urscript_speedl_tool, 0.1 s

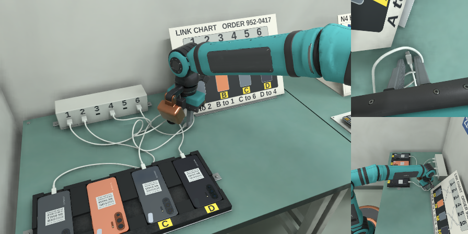R 33 593 730, 0 100 0, 84 0 -55, 20. Camera 1433, 0 62 79, 100 0 0

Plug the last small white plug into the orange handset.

speedl(in_tool([-0.005, -0.001, 0.019, 0.00, 0.00, 0.00]), a=5)
rq_move(209)
